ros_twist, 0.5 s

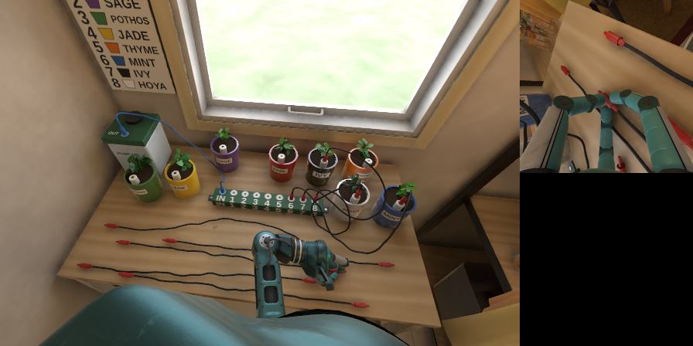R 408 37 17, 40 -56 -73, -42 59 -69, 11, tips 0 -10 148, 13 7 151, -14 8 150. Base. Head 41 52. Camera 86 50 764, 47 41 -78, 66 -75 0

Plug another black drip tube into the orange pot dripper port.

twist: {linear: {x: 0.001, y: -0.004, z: 0.003}, angular: {x: 0.00, y: 0.00, z: 0.00}}
gripper: {position: 0.014}
thumb: {thumb_x: 0.000, thumb_y: 0.000, thumb_z: 0.000}
index: {index_x: 0.000, index_y: 0.000, index_z: 0.000}
middle: {middle_x: -0.003, middle_y: 0.003, middle_z: 0.001}
cmd_vel: {linear: {x: 0.000, y: 0.000}, angular: {z: 0.000}}
head: {pan: 0.00, tilt: 0.00}
